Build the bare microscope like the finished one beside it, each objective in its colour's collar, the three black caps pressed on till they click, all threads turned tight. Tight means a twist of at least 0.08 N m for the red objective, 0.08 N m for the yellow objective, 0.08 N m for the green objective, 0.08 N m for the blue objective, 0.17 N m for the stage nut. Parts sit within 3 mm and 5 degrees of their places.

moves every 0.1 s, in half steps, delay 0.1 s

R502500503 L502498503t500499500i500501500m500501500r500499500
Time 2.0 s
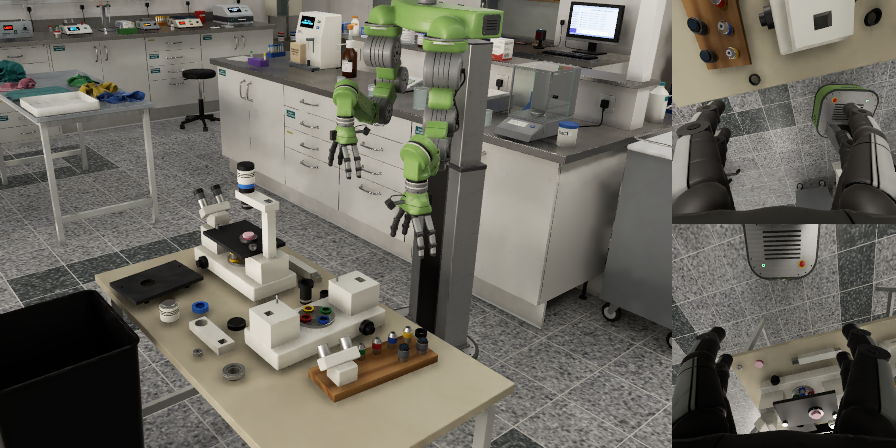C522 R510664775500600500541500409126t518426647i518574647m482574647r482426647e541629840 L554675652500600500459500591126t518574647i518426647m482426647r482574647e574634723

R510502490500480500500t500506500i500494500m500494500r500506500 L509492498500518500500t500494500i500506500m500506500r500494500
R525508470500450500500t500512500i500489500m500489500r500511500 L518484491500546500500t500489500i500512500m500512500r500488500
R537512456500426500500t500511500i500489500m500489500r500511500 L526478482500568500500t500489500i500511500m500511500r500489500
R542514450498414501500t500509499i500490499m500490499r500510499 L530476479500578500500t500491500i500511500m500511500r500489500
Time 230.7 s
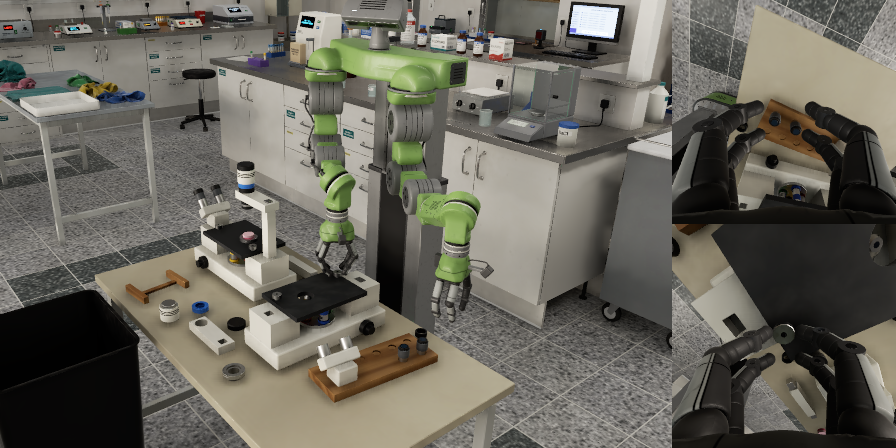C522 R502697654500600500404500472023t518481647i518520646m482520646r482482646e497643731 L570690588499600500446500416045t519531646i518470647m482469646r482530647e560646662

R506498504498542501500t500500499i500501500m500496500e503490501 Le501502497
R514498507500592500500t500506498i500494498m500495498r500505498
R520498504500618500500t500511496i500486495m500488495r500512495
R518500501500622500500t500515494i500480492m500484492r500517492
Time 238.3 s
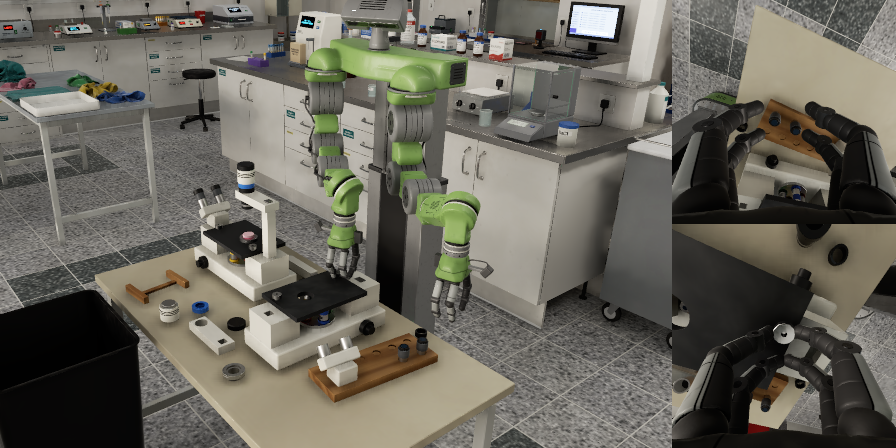C522 R507698647500600500557500582018t518484647i518517646m482506643r482494643e499649723 L570690588500600500446500416045t519531646i518470647m482469646r482530647e560646663

R484498494498622501500m500494497r500506497
R483498497498622501500
R483498501498622501500
R483498506499620498500
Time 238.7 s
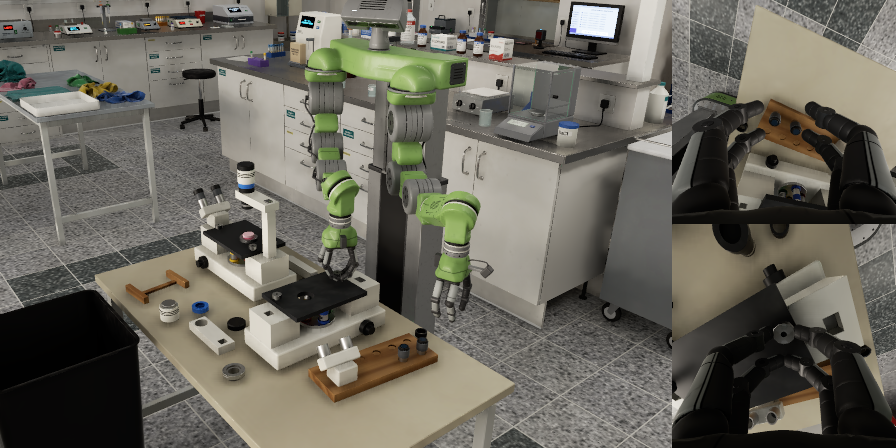C522 R504698645500600500600500510018t518483647i518517647m482506643r482494643e498652721 L570690588499600500446500416045t519531646i518470647m482469646r482530647e560646663

R484500509499622498500t500514494i500481492m500492496r500508496
R485498511500622500500
R487498515500622500500t500515494i500480492
R490498518500622500500
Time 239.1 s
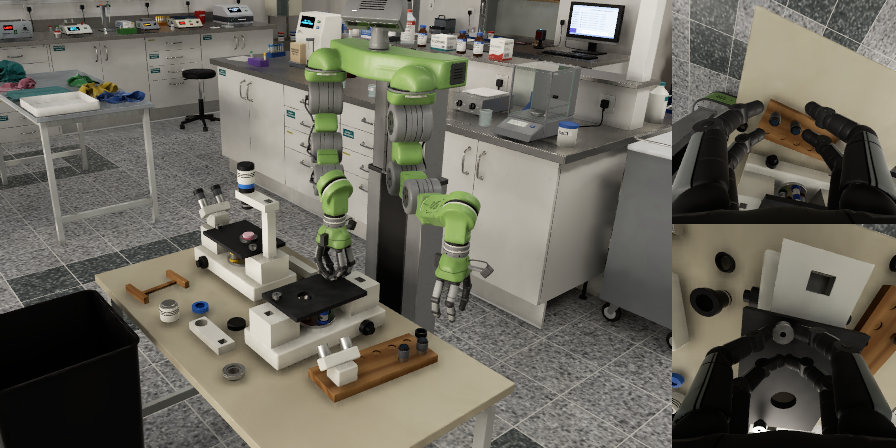C522 R500698647500600500572500431018t518483647i518516646m482506643r482494643e496656721 L570690588500600500446500416045t519531646i518470647m482469646r482530647e560646663

R496500520500622500500
R498500521500622500500
R503498521500622500500
R505498520500622500500e502512510
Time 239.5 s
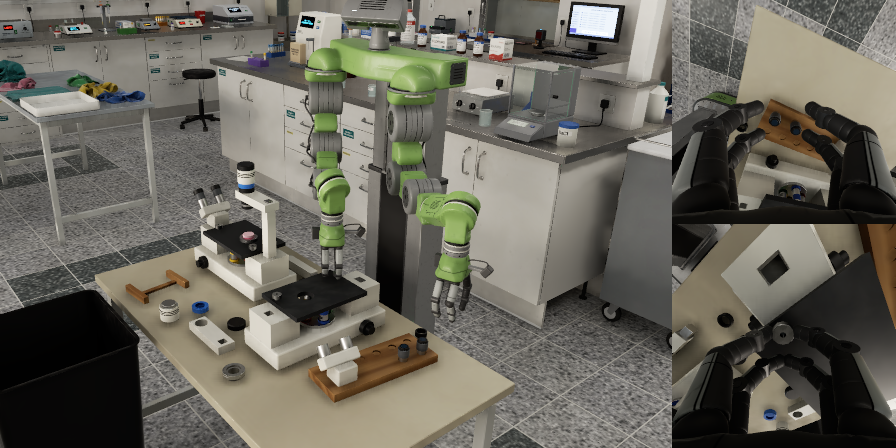C522 R499698650500600500495500400017t518483647i518516646m482506643r482494643e496660723 L570690588499600500446500416045t519531646i518470647m482469646r482530647e560646663

R510500517500622500500e504510509
R512500517500614500500
R509498511500574500500
hold
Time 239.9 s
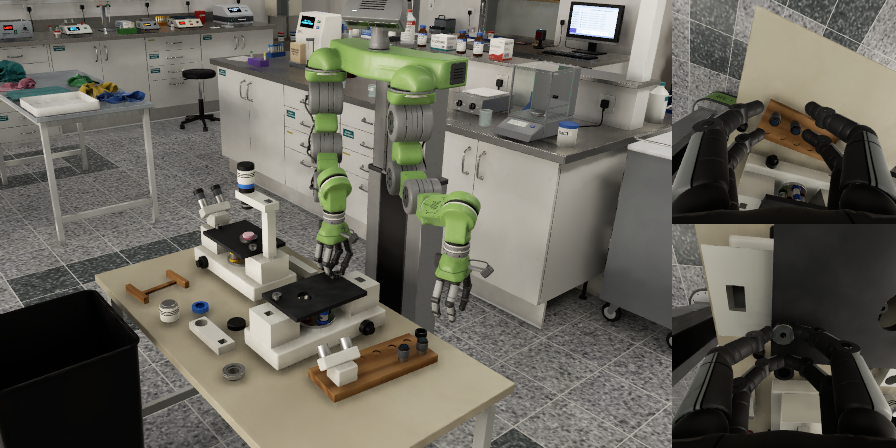C522 R501698653500600500422500438017t518483647i518517647m482506643r482494643e496663725 L570690588499600500446500416045t519531646i518470647m482469646r482530647e560646663

hold
hold
R495498498500452500500t501511495i499485494m500494497r500506497
R490498492500404500500t500504498i500495498m500498499r500502499
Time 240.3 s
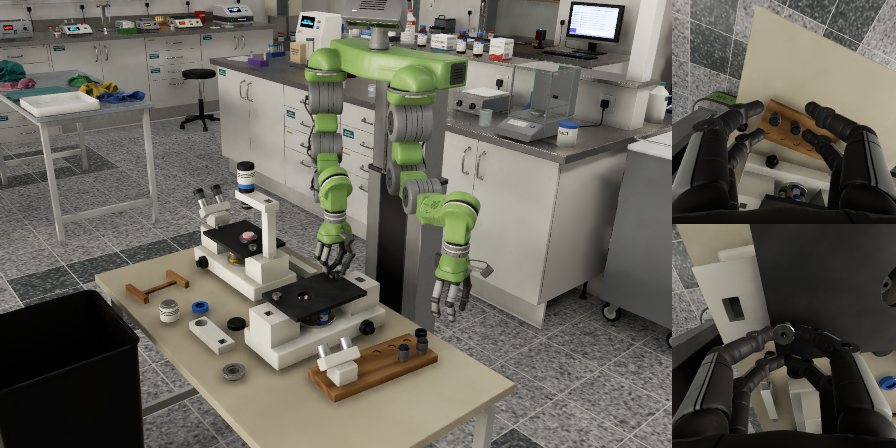C522 R501698653500600500414500448017t518483647i518517647m482506643r482494643e497663726 L570690588500600500446500416045t519531646i518470647m482469646r482530647e560646663

R488498488500380500500t500499500i500501500m500501500r500499500
R492498486500380500500t499499500m500501500r500499500
R495498485498380501500t500499500i500502500m500502500r500498500
R500496485498378501500t500498500i500502500m500502500r500498500
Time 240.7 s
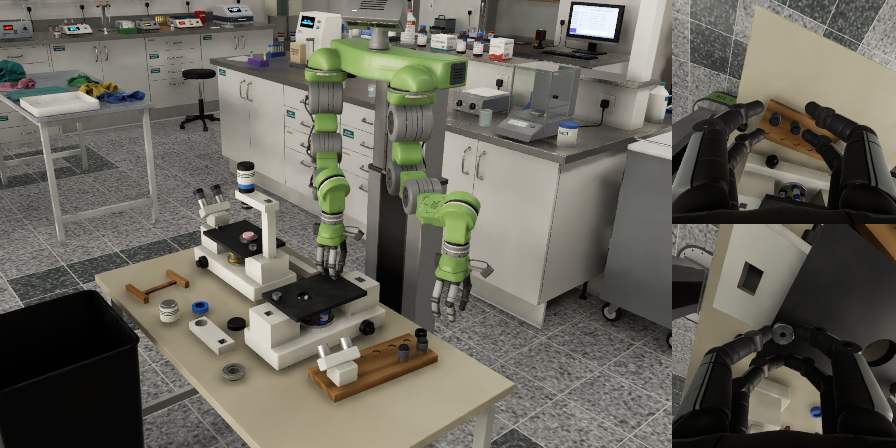C522 R499698651500600500472501404021t518481647i518518647m482507643r482493643e496660724 L570690588499600500446500416045t519531646i518470647m482469646r482530647e560646663

R502498486500378500500t500496500i500505500m500508501r500492501
R507498486500380500500t500496500i500504500m500511502r500489502
R512498488500380500500t500498500m500511503r500489503
R516498491498380501500m500508502r500492502
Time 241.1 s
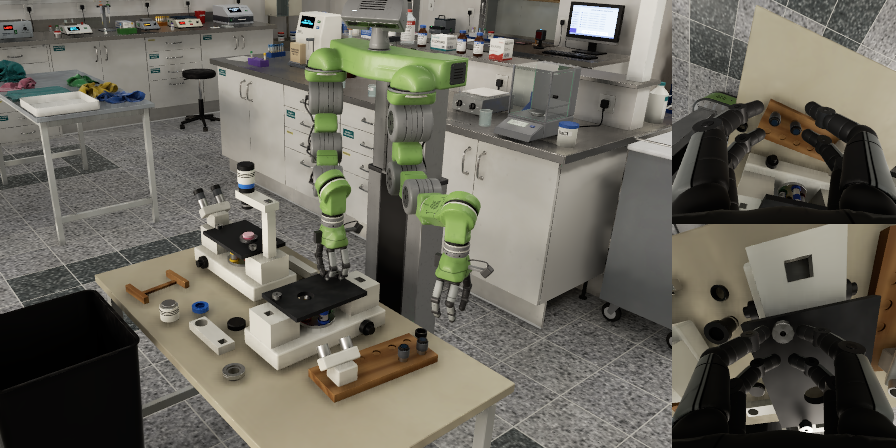C522 R500698647500600500555500417030t518477647i518522647m482514644r482486644e496656721 L570690588500600500446500416045t519531646i518470647m482469646r482530647e560646663

R517498494500378500500
R517498499500378500500t500501500
R519496503500380500500m500502501r500498501
R519498507500380500500
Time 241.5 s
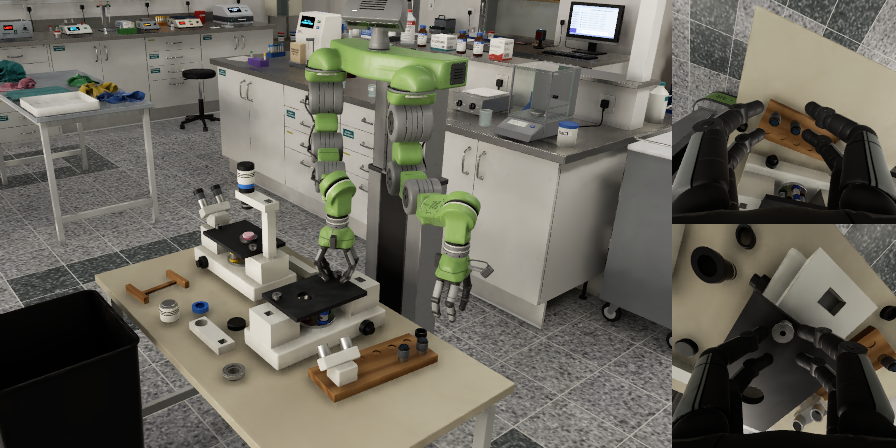C522 R503698645500600500599500487031t518476647i518523647m482522646r482478646e498652720 L570690588499600500446500416045t519531646i518470647m482469646r482530647e560646663

R516500510500378500500r500499500
R515498513500378500500
R514498516500378500500
R510498517500378500500
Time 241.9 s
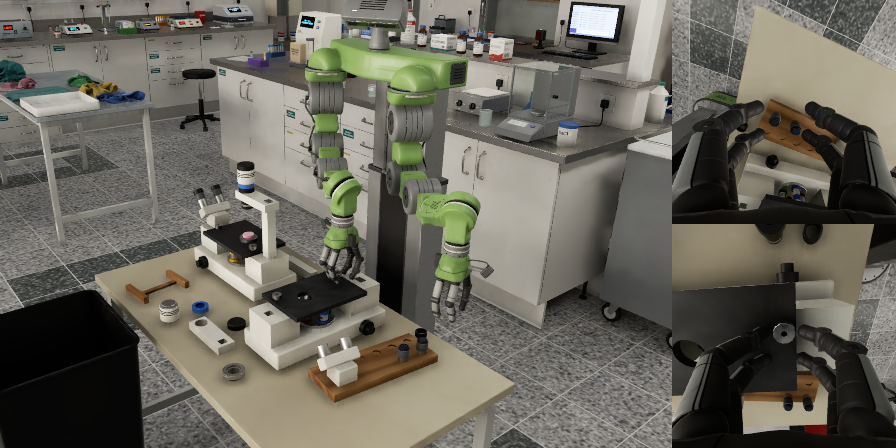C522 R506698646500600500574500567030t518477647i518523647m482523647r482477646e499650722 L570690588499600500446500416045t519531646i518470647m482469646r482530647e560646663

R506500519500380500500
R503498521500380500500
R499498522500378500500
R494498520500378500500
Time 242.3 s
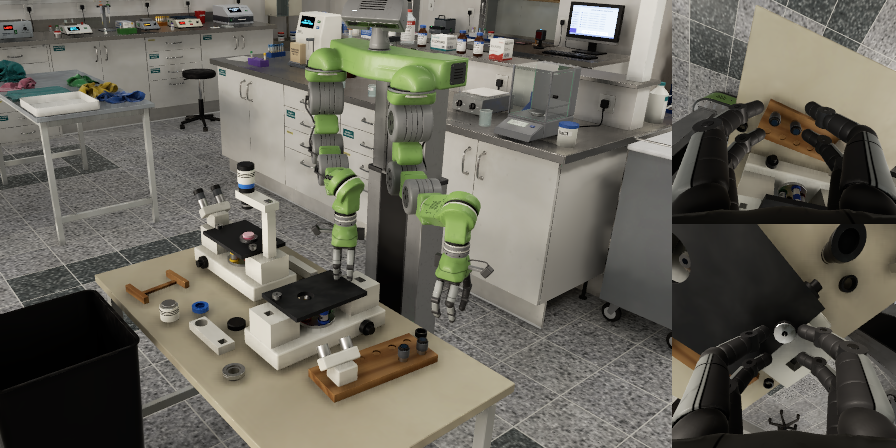C522 R508698650500600500498500600030t518477647i518523647m482523647r482477646e499648726 L570690588499600500446500416045t519531646i518470647m482469646r482530647e560646663

R491498519500380500500
R488498517500380500500
R486500513500378500500
R484500509500378500500t500504500i500497500m500497500r500502501
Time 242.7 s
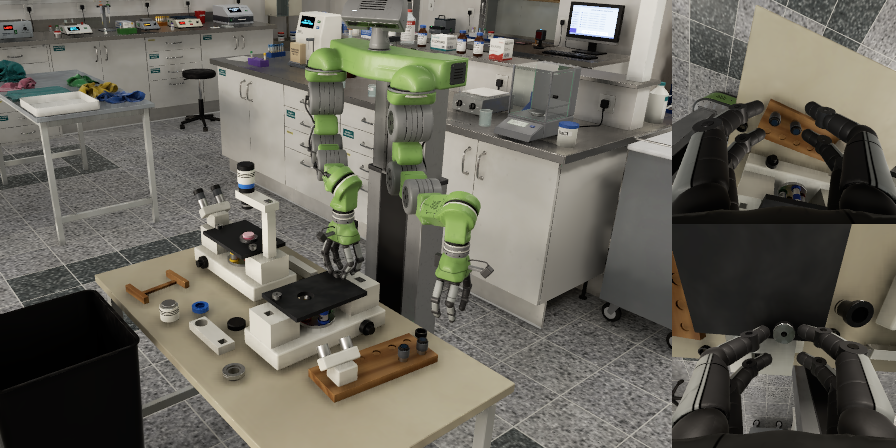C522 R506698653500600500423500563030t518477647i518523647m482523647r482477646e498646730 L570690588499600500446500416045t519531646i518470647m482469646r482530647e560646663

R483498506500378500500t500506500i500494500m500494500r500504501
R482498504500386500500t500506500r500505500
R488498503500426500500t500505500i500494500m500494500r500506500
R497498503500480500500t500504498i500495498m500496498r500505498
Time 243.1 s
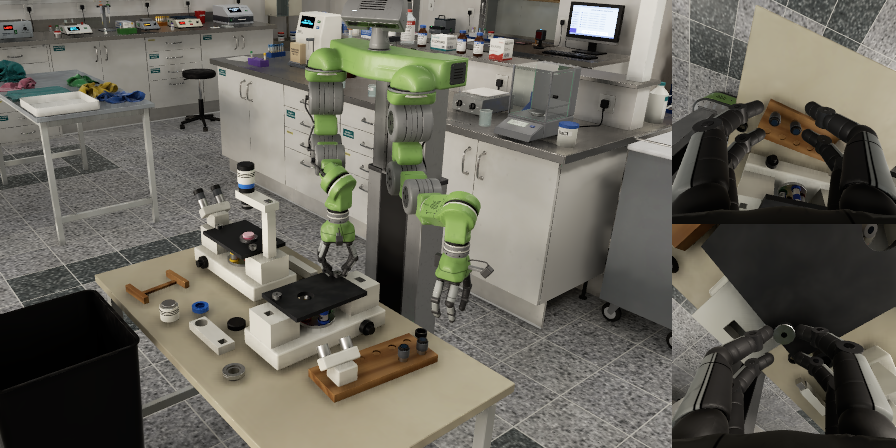C522 R503698654500600500401500484022t518481647i518519647m482519647r482480647e497642731 L570690588499600500446500416045t519531646i518470647m482469646r482530647e560646663

R508498503500544500500t500509496i500488495m500489495r500511495
R514498502500592500500t500514494i500481492m500484493r500517493
R518498501500616500500t500515494i500481492m500486494r500515494
R518498496500622500500t500515494i500480492m500490496r500510496
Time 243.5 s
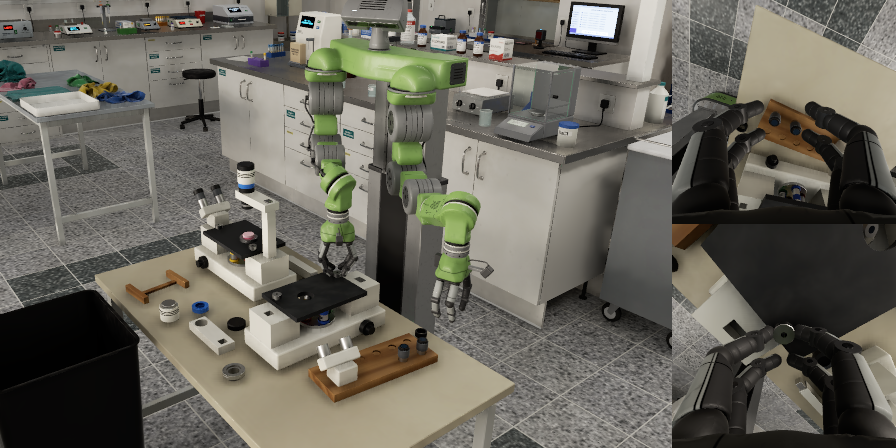C522 R503698654500600500400500503018t518483647i518517646m482508643r482492643e497643731 L570690588500600500446500416045t519531646i518470647m482469646r482530647e560646663

R516498493500622500500m500492497e509506487
R514498492500622500500e509500485
R510498489498622501500i500479491
R509498485498622501500
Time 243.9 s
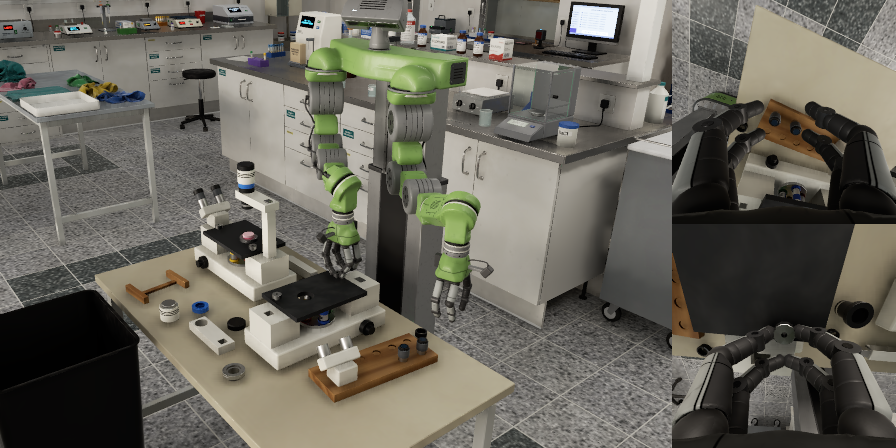C522 R506698653500600500429500570017t518484647i518517646m482506642r482494642e499645729 L570690588500600500446500416045t519531646i518470647m482469646r482530647e560646663

R504498485500622500500
R502498484500622500500
R498498486500622500500
R493498485498622501500
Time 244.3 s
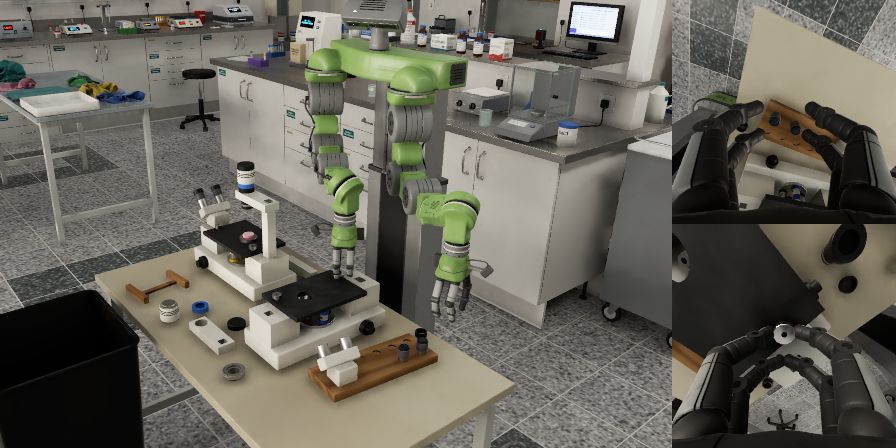C522 R508698649500600500518500598017t518484646i518517646m482506642r482494642e499648725 L570690588500600500446500416045t519531646i518470647m482469646r482530647e560646663

R491498489498622501500
R487496491500622500500
R484498494499620498500
R483498497497620499500
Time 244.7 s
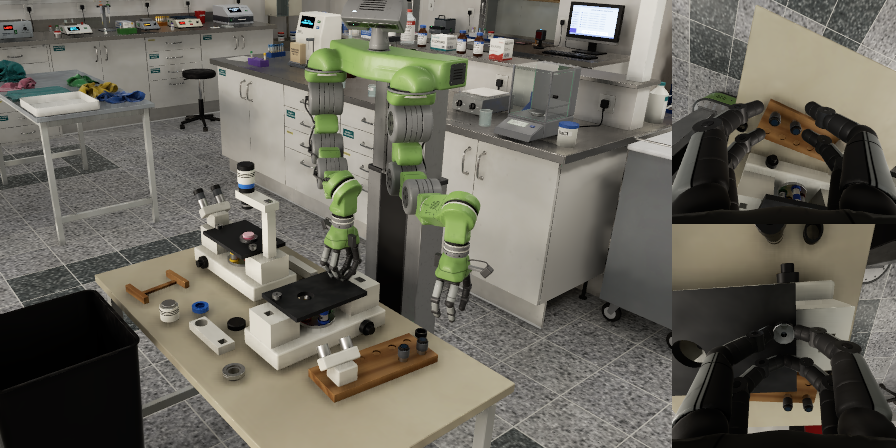C522 R506698646499600500581500559017t518484647i518517646m482506642r482494642e499650721 L570690588500600500446500416045t519531646i518470647m482469646r482530647e560646663

R483498501498622501500
R483498506500622500500
R484498509500622500500
R485498511500622500500
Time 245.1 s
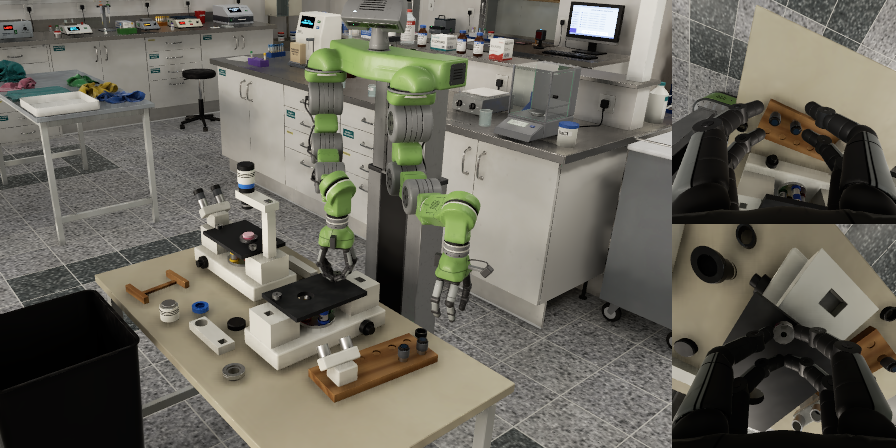C522 R502698646500600500595500467017t518483647i518517646m482506642r482494642e497654721 L570690588500600500446500416045t519531646i518470647m482469646r482530647e560646663

R489498514500622500500
R490498518500622500500
R496498520500622500500
R498498521500622500500
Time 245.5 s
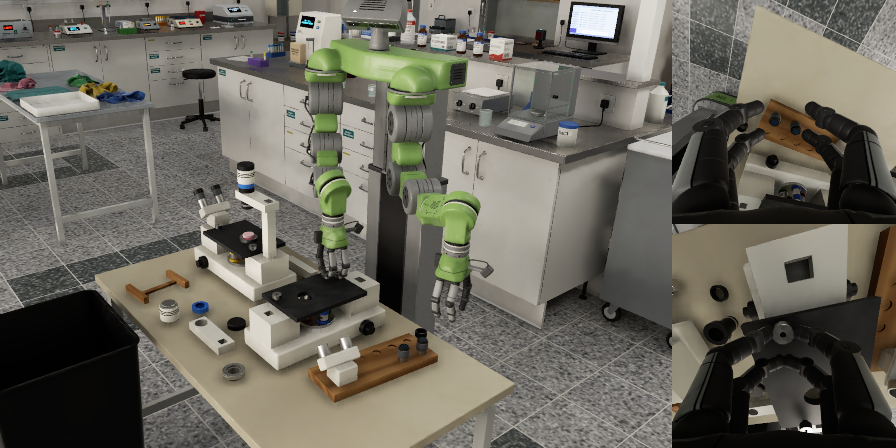C522 R499698648500600500536500407017t518483647i518516646m482506642r482494642e496658722 L570690588499600500446500416045t519531646i518470647m482469646r482530647e560646663

R503498521500622500500
R505498520498622501500
R510498517498622501500
R512498517500616500500
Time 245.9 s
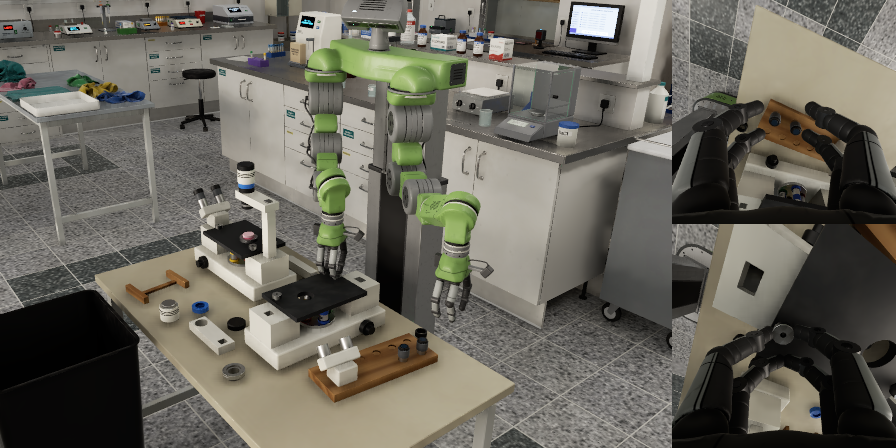C522 R499698652500600500453500412017t518483647i518516646m482506642r482494642e496662724 L570690588499600500446500416045t519531646i518470647m482469646r482530647e560646663

R509498511500574500500
R504498505500530500500
hold
Ri499481492
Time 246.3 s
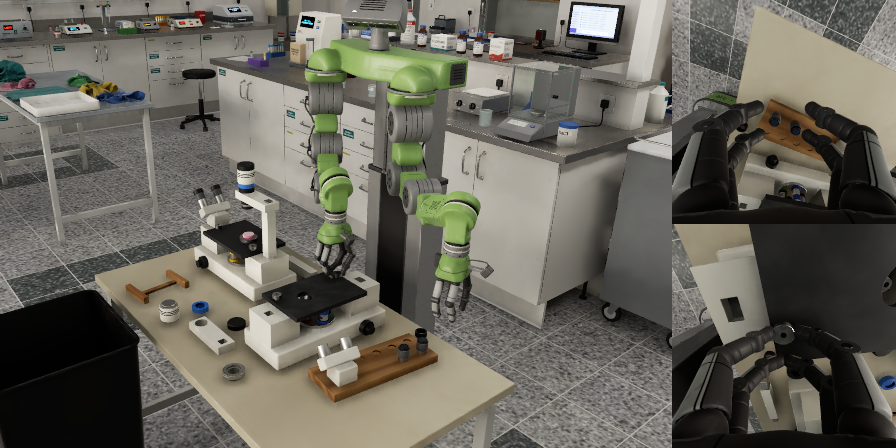C522 R501698653500600500414500449017t518483647i518516646m482506642r482494642e497664725 L570690588499600500446500416045t519531646i518470647m482469646r482530647e560646663

R499498503500492500500t501512495i499485494m500494497r500506497
R495496498500454500500t500504498i500495498m500498499r500502499
R490496493500410500500t500499500i500501500m500501500r500499500
R489496490500386500500t500499500m500501500r500499500
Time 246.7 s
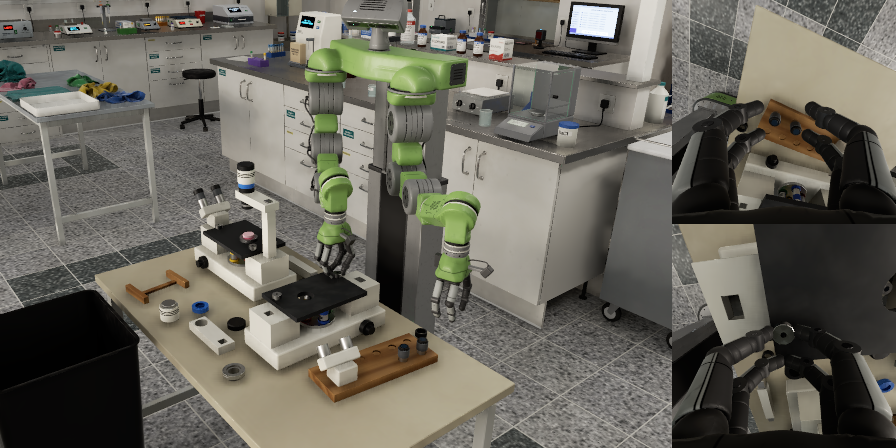C522 R501698653500600500421500439018t518483647i518517646m482506642r482494642e496663725 L570690588499600500446500416045t519531646i518470647m482469646r482530647e560646663

R492498486500382500500t500498500i500501500m500502500r500498500
R496498486500382500500t500498500i500502500m500502500r500498500
R498498486500382500500t500496500i500505500m500508501r500492501
R502498486499382498500i500504500m500511503r500490503
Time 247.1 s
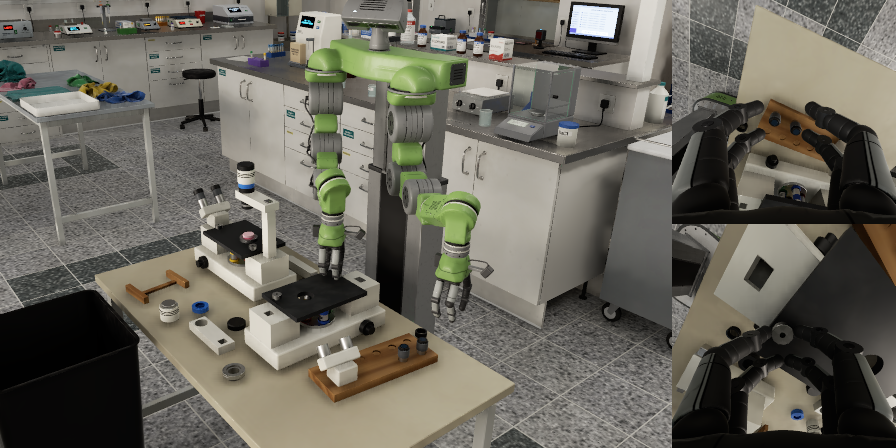C522 R499698650500600500490500400024t518479647i518519647m482508643r482491643e496659723 L570690588499600500446500416045t519531646i518470647m482469646r482530647e560646663

R507498486499382498500t500498500m500511503r500490503
R510498489498382501500m500508502r500492502
R514498492498382501500m500505501r500495501
R517498494500382500500t500501500m500503501r500497501e507474497 Le501502497
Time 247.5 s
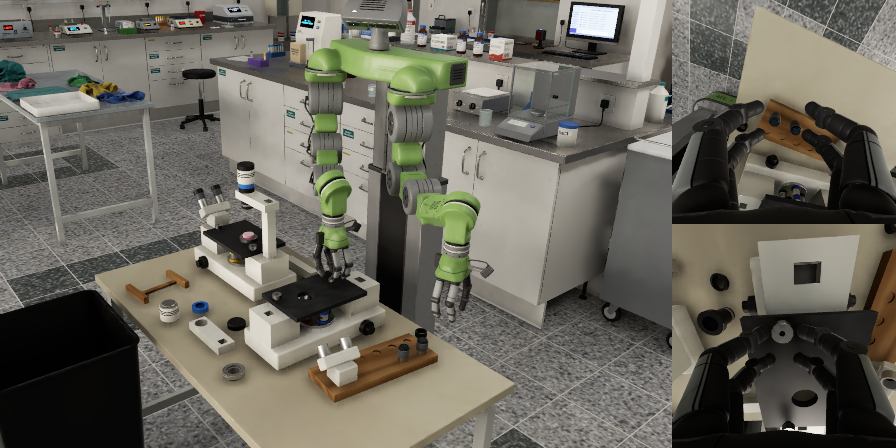C522 R500698646500600500568500426030t518476647i518523647m482520646r482480646e496655721 L570690588500600500446500416045t519531646i518470647m482469646r482530647e560646663

R518498496500382500500
R518498501500382500500
R516500506500382500500
R517496508500382500500
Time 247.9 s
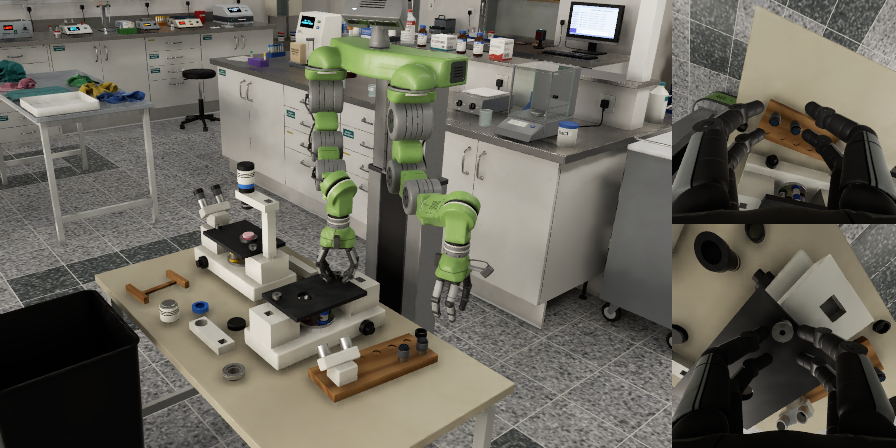C522 R504698645500600500600500501030t518477647i518523647m482523647r482478647e498651721 L570690588499600500446500416045t519531646i518470647m482469646r482530647e560646663

R516498510500382500500
R514498516500382500500
R513498518500380500500
R509498520500382500500
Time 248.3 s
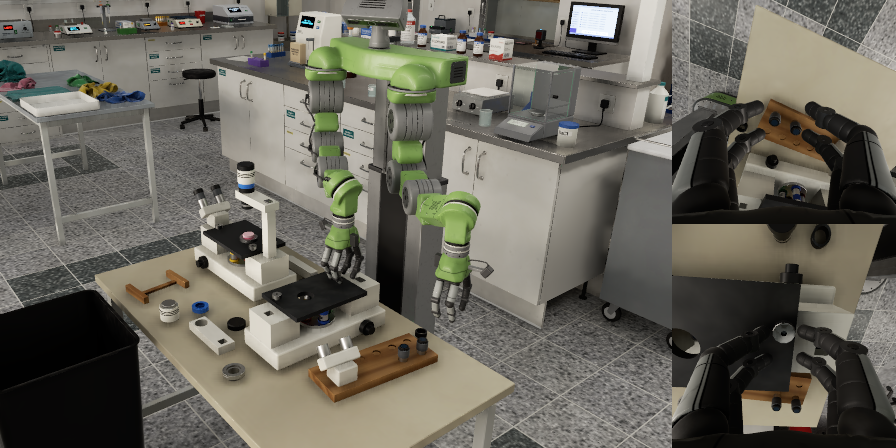C522 R507698647500600500566500575029t518477647i518523647m482523647r482478647e499649723 L570690588499600500446500416045t519531646i518470647m482469646r482530647e560646663

R505500520500382500500
R498498521500382500500
R496498520500382500500
R493498519500380500500
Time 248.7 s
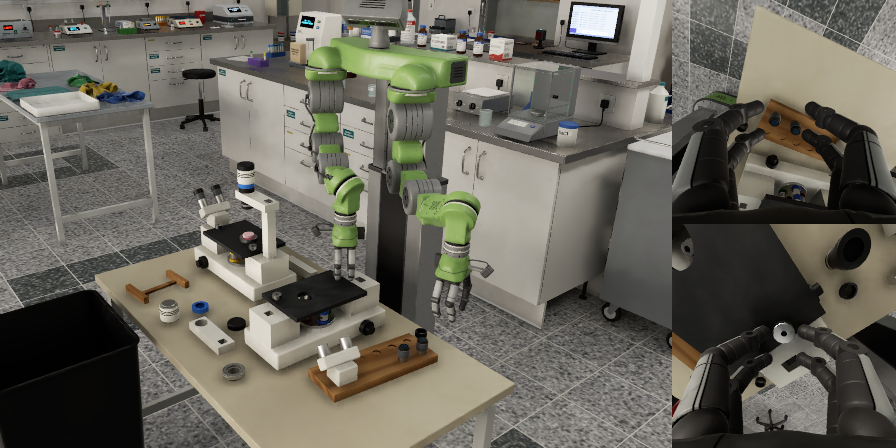C522 R508698650500600500488500599029t518477647i518523647m482523647r482477647e499647726 L570690588499600500446500416045t519531646i518470647m482469646r482530647e560646662

R490500518500382500500
R488498517500382500500
R486498513500382500500t500504500i500497500m500497500r500503500
R484498507500380500500t500506500i500495500m500495500r500505500
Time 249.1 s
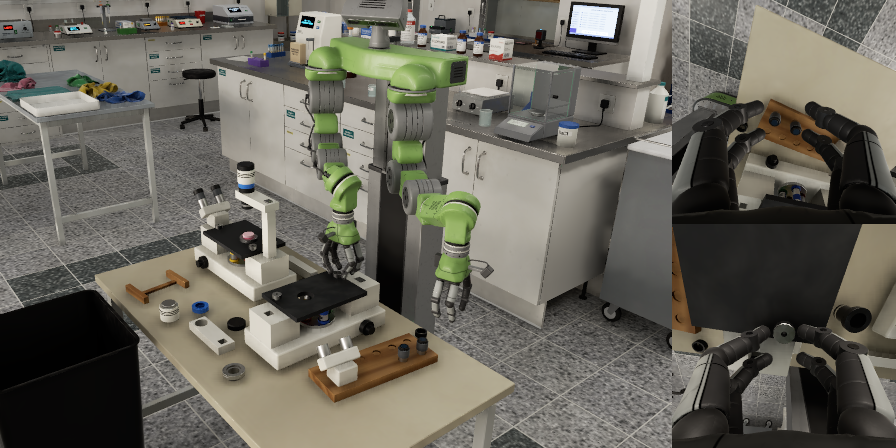C522 R506698653500600500418500557029t518477647i518523647m482523647r482478647e498645730 L570690588499600500446500416045t519531646i518470647m482469646r482530647e560646662

R483500506500388500500t500506500i500495500m500495500r500505500
R488498503500428500500t500505500i500495500m500495500r500505500
R497498503500480500500t500502499i500498500m500499500r500501500
R507498501500542500500t500508497i500492497m500492497r500508497
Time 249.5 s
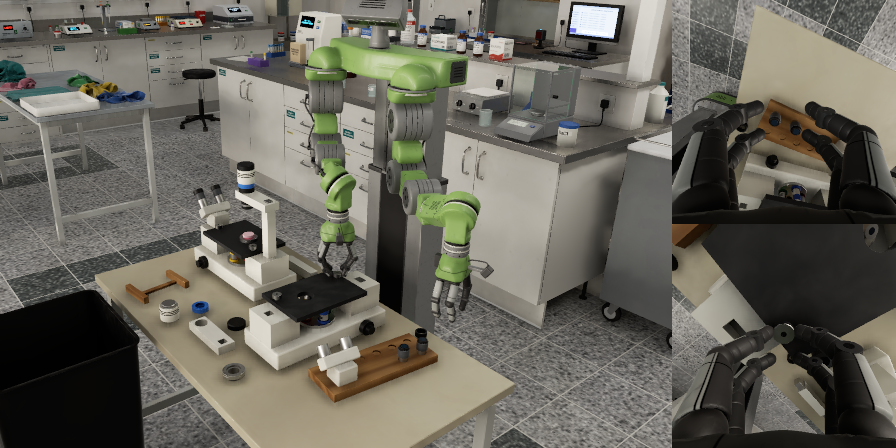C522 R503698654500600500400500491021t518482647i518519647m482518647r482482647e497642731 L570690588499600500446500416045t519531646i518470647m482469646r482530647e560646662

R513500501500590500500t500513494i500484493m500486494r500514494
R517498499500614500500t500515493i500480491m500483492r500517492
R517498494500618500500i500481492m500489495r500511495
R514498492500618500500
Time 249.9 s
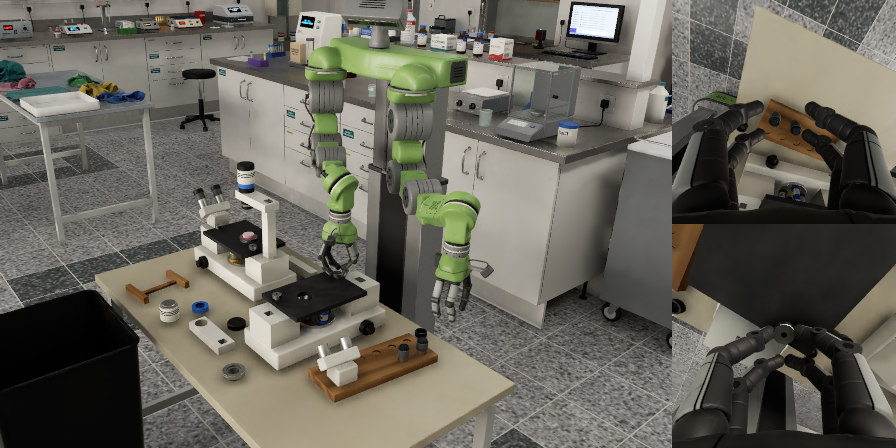C522 R505698654500600500407500537018t518484646i518517646m482506642r482494642e498644730 L570690588499600500446500416045t519531646i518470647m482469646r482530647e560646662

R513496490500620500500
R509496487498620501500
R507498486498618501500
R502496486500618500500
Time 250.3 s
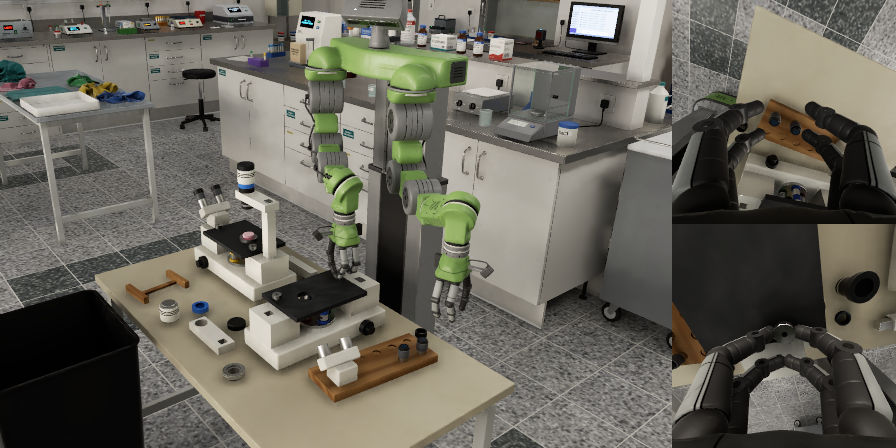C522 R507698651500600500466500594017t518484646i518518646m482506642r482494642e499648727 L570690588500600500446500416045t519531646i518470647m482469646r482530647e560646663

R500496485500620500500
R495498485500620500500
R492496488498618501500
R489496490498618501500
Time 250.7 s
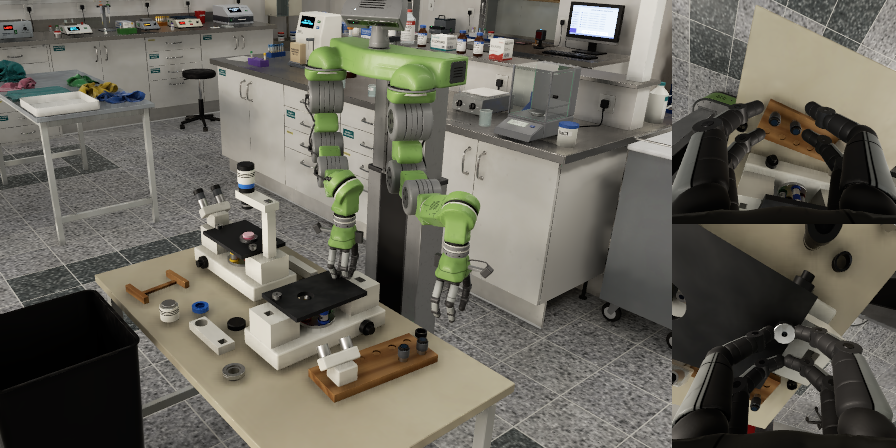C522 R507698647500600500548500588017t518484646i518518646m482506642r482494642e499650723 L570690588500600500446500416045t519531646i518470647m482469646r482530647e560646663

R488498492498618501500
R485498496500620500500
R484496498500618500500
R483498501500618500500
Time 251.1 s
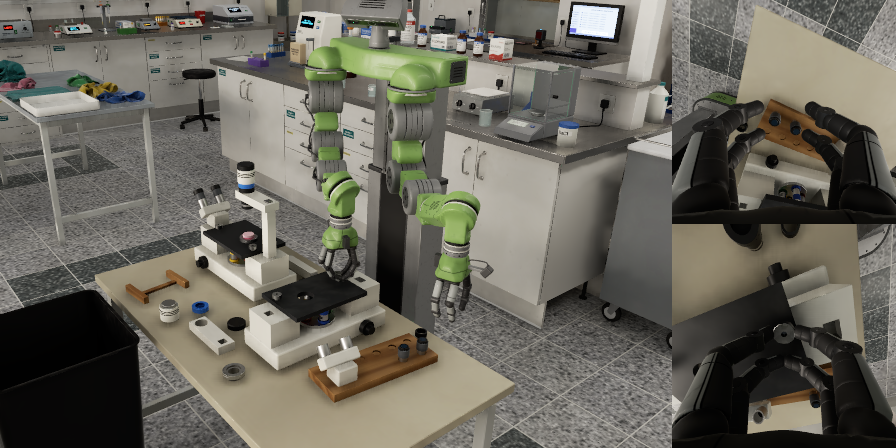C522 R504698645500600500597500523017t518484646i518517646m482506642r482494642e498652721 L570690588500600500446500416045t519531646i518470647m482469646r482530647e560646663

R483496506498620501500
R484496509498620501500
R486498513500618500500
R490498516500618500500
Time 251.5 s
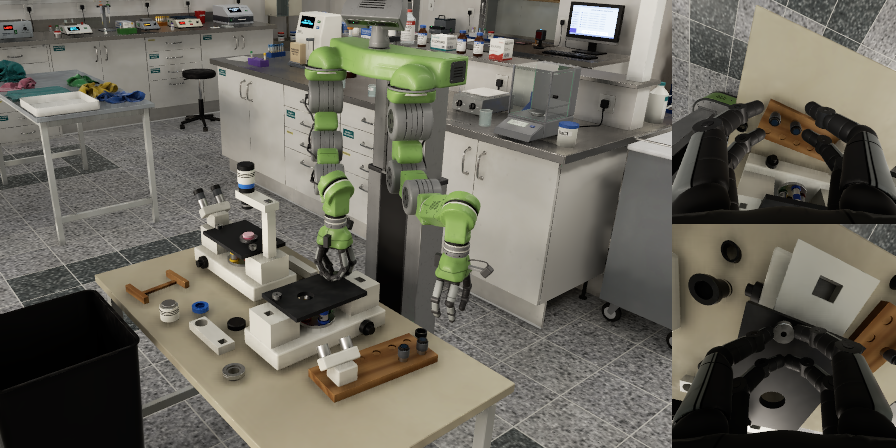C522 R501698646500600500582500443017t518483646i518517646m482506642r482494642e497655721 L570690588499600500446500416045t519531646i518470647m482469646r482530647e560646662

R492498517500620500500
R496498520500620500500
R500498520500620500500
R510498522499620498500
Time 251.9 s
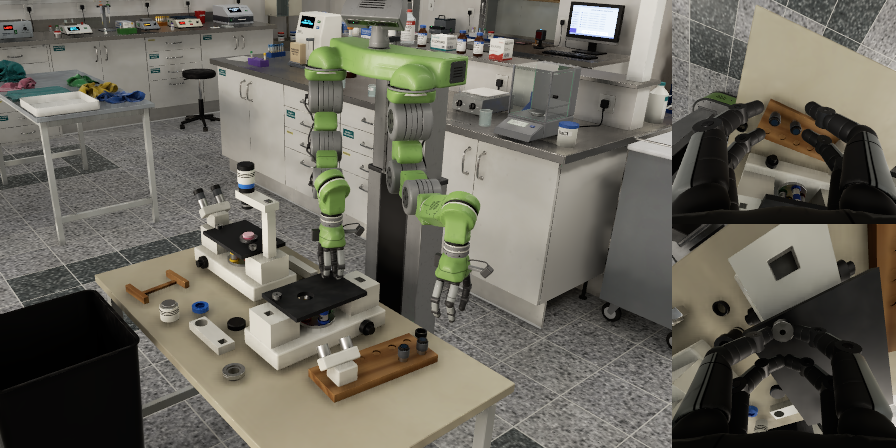C522 R498698649499600500513500401017t517483646i518516646m482506642r482494642e496659723 L570690588500600500446500416045t519531646i518470647m482469646r482530647e560646662

R514498520500620500500t502515494i499484493
R513498518500620500500
R511498515500612500500t501512496i499486495m500495498r500505498
R505500511500574500500t499502499i500494498m500498499r500502499
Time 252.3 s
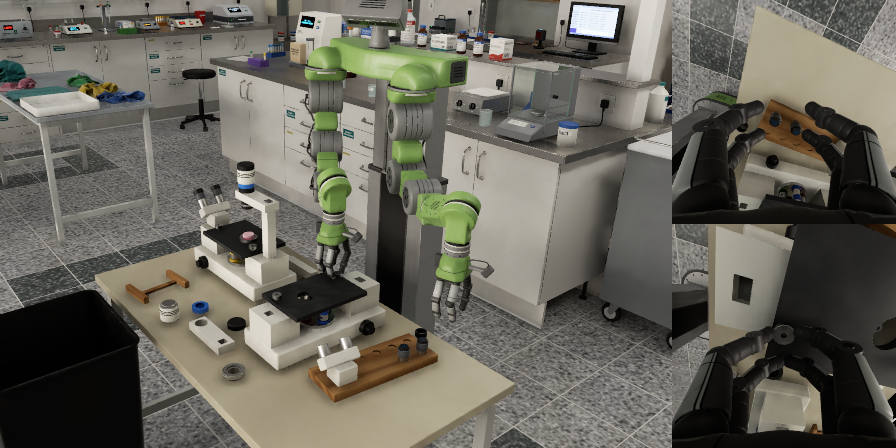C522 R501698652500600500435500424018t518484646i518518646m482506642r482494642e496663725 L571690588499600500446500416045t519531646i518470647m482469646r482530647e560646662

R500500509500532500500t499498500i500499500m500501500r500499500
Rt500498500i500501500m500501500r500499500
Rt500498500i500502500m500502500r500498500
Rt500498500i500502500m500502500r500498500
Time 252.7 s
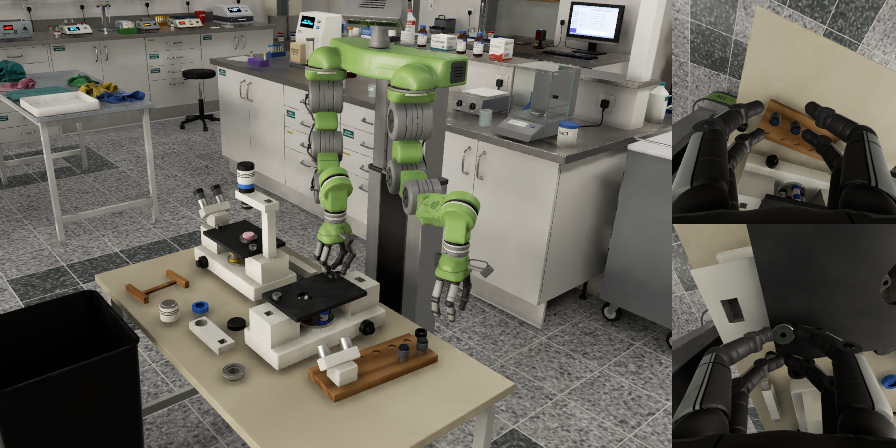C522 R501698653500600500413500450021t517481647i518518646m482507642r482493642e497664725 L570690588500600500446500416045t519531646i518470647m482469646r482530647e560646663

Rt500496500i500504500m500504500r500496500
Rt500497500i500502500m500504501r500496501
Rt501499500i500502500m500509502r500491502
Rm500509503r500490503
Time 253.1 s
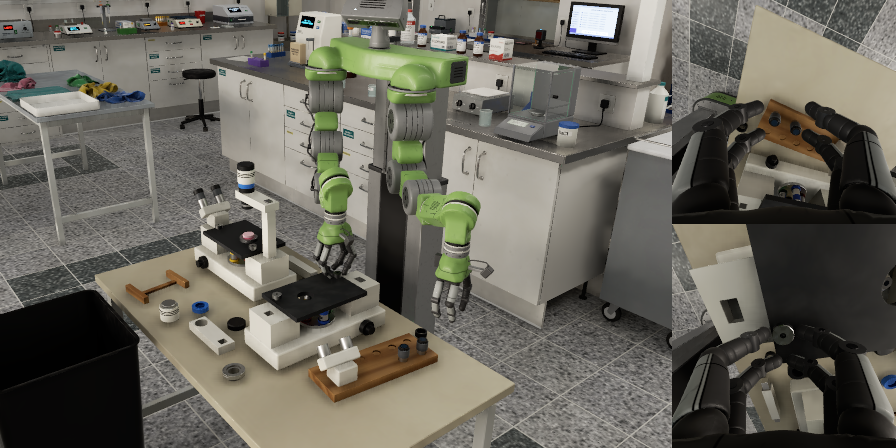C522 R501698653500600500413500450028t517477647i518521646m482511642r482489642e497664725 L570690588499600500446500416045t519531646i518470647m482469646r482530647e560646662

Rm500509503r500491503
Ri500501500
Rr500497501
Rm500502501
